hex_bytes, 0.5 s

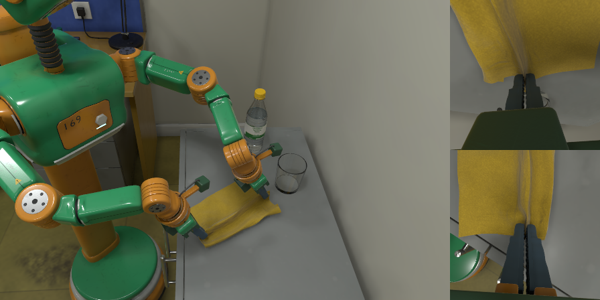R -24 706 443, 36 90 23, 55 0 -84, 3. L 137 706 572, 37 89 25, -55 -1 83, 2. Camera 738, 3 69 72, 100 -5 0

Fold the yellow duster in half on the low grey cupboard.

9C581E4B27CB7F8862F465F57A64D182E7FA84DEE2
